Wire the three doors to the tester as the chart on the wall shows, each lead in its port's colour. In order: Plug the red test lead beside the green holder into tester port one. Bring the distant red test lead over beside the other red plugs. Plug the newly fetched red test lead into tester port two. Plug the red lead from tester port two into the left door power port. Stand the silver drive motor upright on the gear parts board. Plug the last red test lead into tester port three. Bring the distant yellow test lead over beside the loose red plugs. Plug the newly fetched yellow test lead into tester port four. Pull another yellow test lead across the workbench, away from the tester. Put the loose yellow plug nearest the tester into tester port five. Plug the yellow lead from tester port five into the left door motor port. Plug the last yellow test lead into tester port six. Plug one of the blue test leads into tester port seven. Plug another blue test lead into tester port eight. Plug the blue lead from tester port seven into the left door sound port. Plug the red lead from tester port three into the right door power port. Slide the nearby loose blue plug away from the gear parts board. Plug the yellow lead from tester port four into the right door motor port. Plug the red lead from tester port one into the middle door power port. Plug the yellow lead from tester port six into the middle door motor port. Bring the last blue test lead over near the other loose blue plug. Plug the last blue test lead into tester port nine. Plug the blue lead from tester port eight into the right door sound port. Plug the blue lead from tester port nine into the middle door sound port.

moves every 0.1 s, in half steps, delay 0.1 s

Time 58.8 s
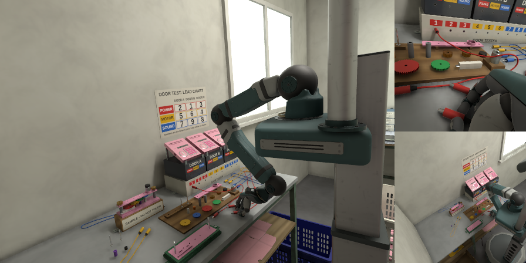C510 R535631459448585495488499599000t519536606i519557607m507543565e528523479

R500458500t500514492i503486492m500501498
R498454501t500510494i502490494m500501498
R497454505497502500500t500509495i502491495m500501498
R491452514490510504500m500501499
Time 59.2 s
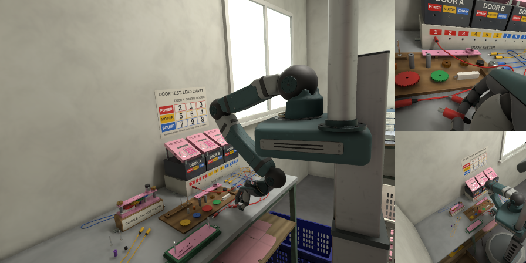C510 R534621459448585495489499599000t518536606i519556607m507545562e527515481

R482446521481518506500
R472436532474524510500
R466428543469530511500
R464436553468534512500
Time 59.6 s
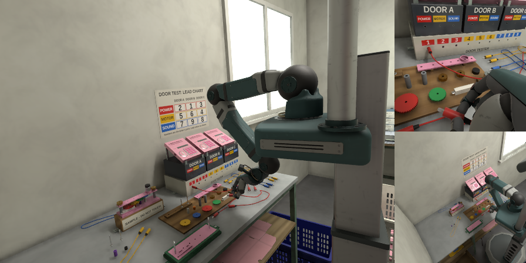C510 R530610464442581490502513599000t518536606i519556608m507546562e527491482

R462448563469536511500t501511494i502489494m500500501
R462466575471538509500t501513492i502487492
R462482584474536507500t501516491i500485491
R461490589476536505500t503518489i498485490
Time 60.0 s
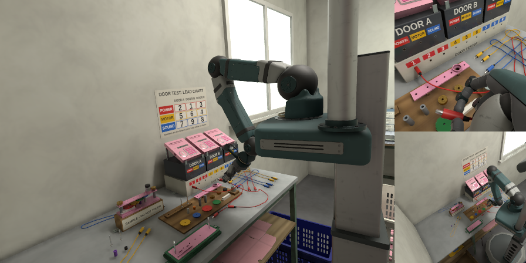C510 R521600478433574490526535590000t517535606i522556608m507546563e533468479

R463494588476536505500t504519488i502483488
R464516584474540507500t504520487i503482487
R464542577471542507500
R464560568471542507500
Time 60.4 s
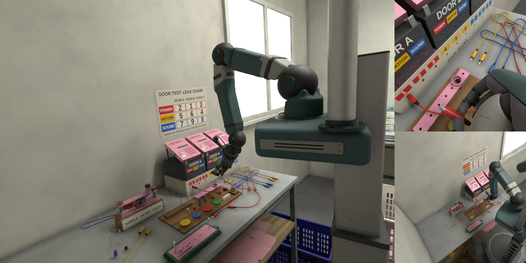C510 R513602496428569496546553571000t517536606i519556608m507546563e535465480

R466564561474540504500
R471556552481530503500
R474544544489518502500
R478530535
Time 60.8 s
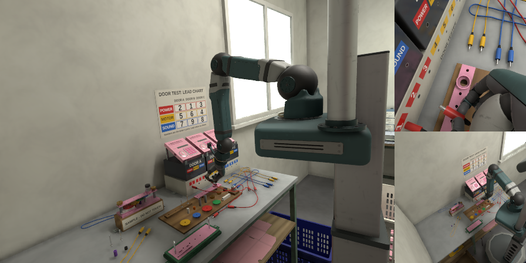C510 R504615509425566504560565547000t518536606i519556608m507546563e533475482

R481520527
R489510515t503518489i503483488
Rt503514492i503487491m500500499
Rt502510495i502490494m500500498
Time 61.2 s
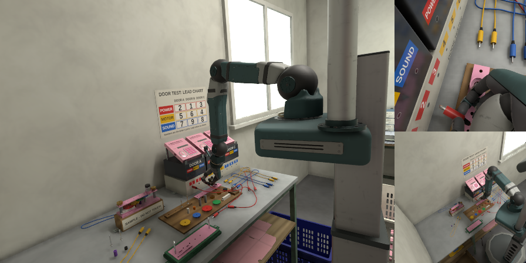C510 R501618512425566504560565546000t518536606i519556608m507546563e532478483

R503500500499500498500t502509496i502492495m500500499
hold
Rt501509495i499491494m500500501
hold
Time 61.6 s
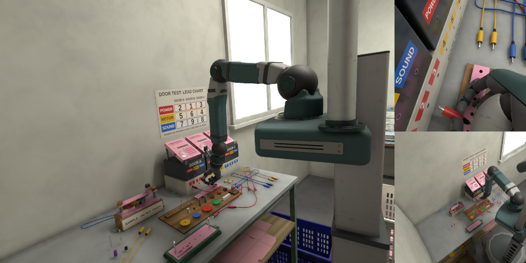C510 R502618512426567503560565546000t518536606i521556608m507546561e532478483

hold
hold
hold
R502498499t501508496i501493496
R506490495
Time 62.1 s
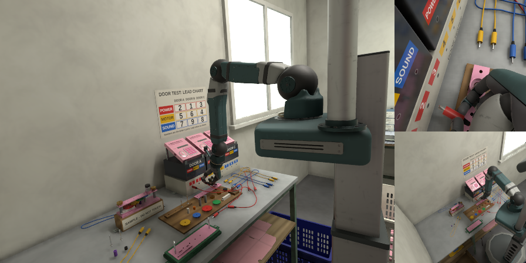C510 R502617512426567503560565546000t518536606i519556608m507546562e532478483

R509484489t501507496
R514486485t501507497i501494496
R521494484501500502500t501506497
R540500491507496499500
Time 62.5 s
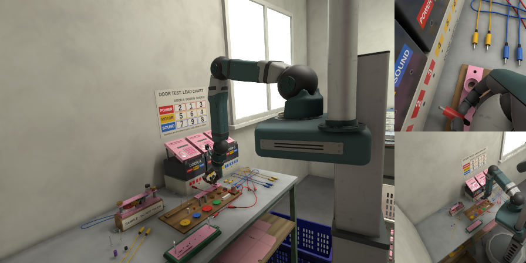C510 R506615509425567504560565547000t519535606i519556608m507546562e533475483

R559502501514492498500i501494497
R577502521521488497500
R587500539526486493500
R590500546531484489500t501507496i502493496
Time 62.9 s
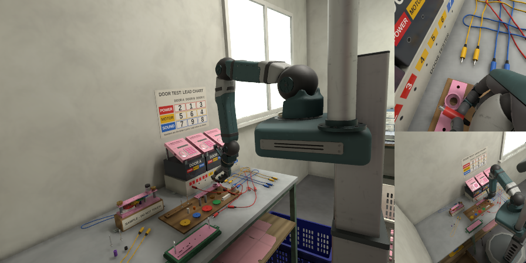C510 R519615513427568507558556560000t519535606i519556608m507546562e542477489

R592500547531484487500t501509496i502492495
R593502546531486484500t501510495i502490494
R592502547531488481500t501512494i501489493
R592506547531488478500t501513493i501488492
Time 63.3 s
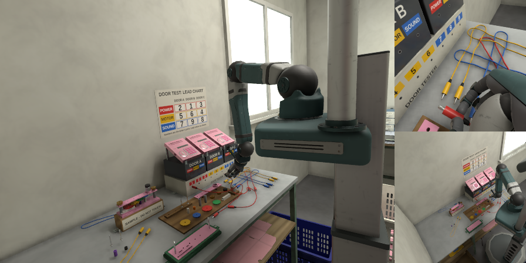C510 R538616523434574515556534576000t519536606i519556608m507546562e556481497

R590512546530488477500i502487492
R585528543527490474500
R577542539525490473500
R550546536518490479500t502513492
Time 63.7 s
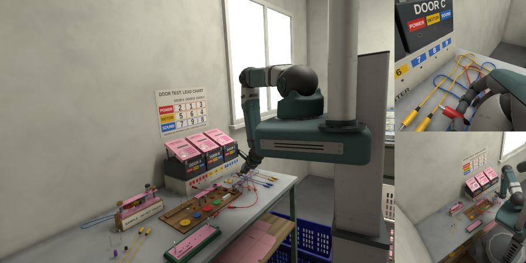C510 R556621533447581525552508585000t518536606i520556608m507546562e570491501

R522542534514492485500
R495530528508492493500
R480516520503494497500
R484506512t502511494i501489493
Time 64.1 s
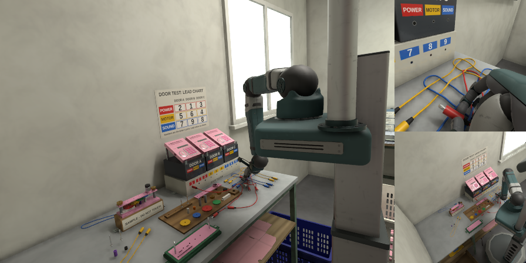C510 R556628539451582527547499588000t518536606i520556608m507546562e570499502

R494502502500498500500t501507496i500492495
Rt501505497i500494496
hold
hold
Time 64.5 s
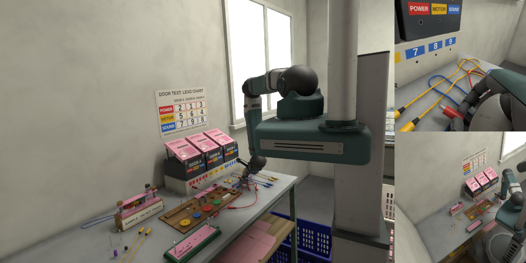C510 R555628539451583527547499588001t519535606i519556607m507546562e570499502

R500502500t501504499i501496498
R501506502t500503499i500497498
R501510502i500498499m500499501
R502512499t500502499m500499502
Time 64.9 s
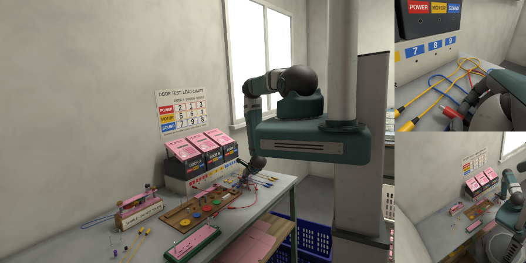C510 R556630539451583527547499588001t519535606i519556608m507545562e570500502

R502510499m500499503
R501510502m500499504
R501508502500500500500
Rt499502499
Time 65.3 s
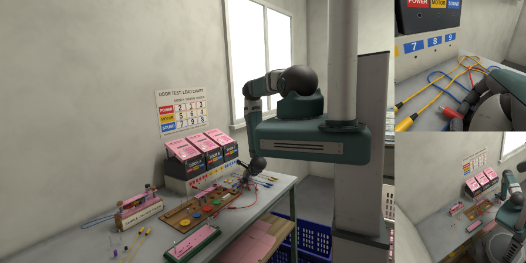C510 R556631539451583527547499588000t519535606i519556607m507544566e570502502

Rm500500501
hold
Rt499503499
Rm500500501
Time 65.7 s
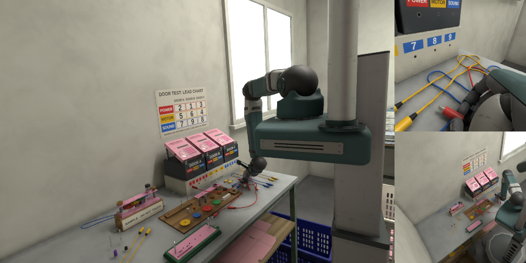C510 R556631539451583527547499588000t519534606i519556607m507543567e570502502

Rt499501500i500501500m500500502
Rt499497501i499505500
Rt499496500i499507500m500500502
Rt499496500i499506500m500500503
